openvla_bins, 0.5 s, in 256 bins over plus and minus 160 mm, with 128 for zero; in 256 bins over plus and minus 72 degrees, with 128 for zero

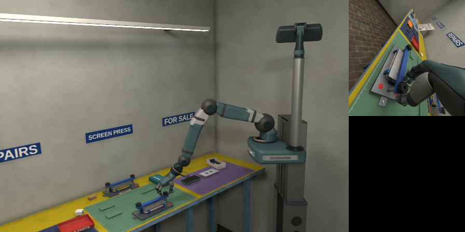R -56 472 1733, -6 90 43, -94 9 -34, 42, tips 15 18 125, 21 75 126, 4 76 125. Base. Camera 871, -4 -98 -19

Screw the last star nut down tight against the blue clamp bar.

129 128 127 143 107 132 65 128 136 128 128 119 128 128 121 128 128 128 128
